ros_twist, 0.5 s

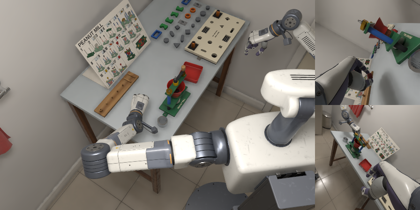R 566 -143 267, 0 1 -100, 25 97 1, 19, tips 15 25 124, 15 75 128, 6 43 74, -10 40 66, -22 39 59. L 492 401 76, 64 8 -77, -69 50 -52, 4, tips 16 -35 124, 15 -65 126, 6 -44 66, -10 -42 58, -22 -41 53. Base. Camera -275 389 1268, 52 -5 -85, -12 -99 -2

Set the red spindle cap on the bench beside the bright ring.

right_twist: {linear: {x: 0.000, y: 0.000, z: 0.000}, angular: {x: 0.00, y: 0.00, z: 0.00}}
right_gripper: {position: 0.019}
right_thumb: {thumb_x: 0.000, thumb_y: 0.000, thumb_z: 0.000}
right_index: {index_x: 0.000, index_y: 0.000, index_z: 0.000}
right_middle: {middle_x: 0.000, middle_y: 0.000, middle_z: 0.000}
right_ring: {ring_x: 0.000, ring_y: 0.000, ring_z: 0.000}
right_little: {little_x: 0.000, little_y: 0.000, little_z: 0.000}
left_twist: {linear: {x: -0.112, y: -0.012, z: -0.010}, angular: {x: 0.52, y: -0.06, z: -0.27}}
left_gripper: {position: 0.000}
left_thumb: {thumb_x: 0.000, thumb_y: 0.000, thumb_z: 0.000}
left_index: {index_x: 0.000, index_y: 0.000, index_z: 0.000}
left_middle: {middle_x: 0.000, middle_y: 0.000, middle_z: 0.000}
left_ring: {ring_x: 0.000, ring_y: 0.000, ring_z: 0.000}
left_little: {little_x: 0.000, little_y: 0.000, little_z: 0.000}
cmd_vel: {linear: {x: 0.000, y: 0.000}, angular: {z: 0.000}}
